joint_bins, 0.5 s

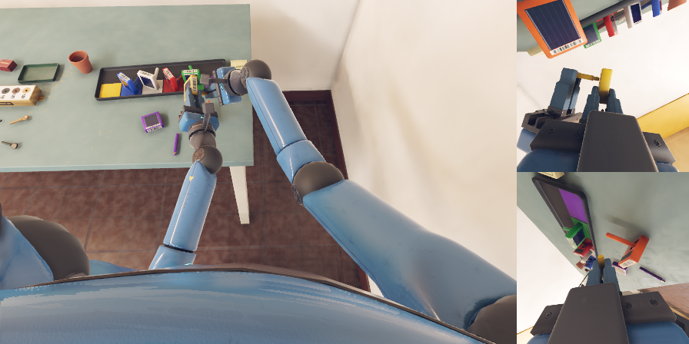R joints -31 44 52 32 -58 79, 658 243 101, 29 69 -67, -73 -30 -62, 9. L joints -6 -5 106 -70 -32 -145, 603 271 146, 91 40 -2, -33 77 54, 17. Torso joints 628. Camera 93 9 733, 45 7 -89, 15 -99 0

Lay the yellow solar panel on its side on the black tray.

127 127 130 127 127 130 0 126 129 125 125 127 131 23 128
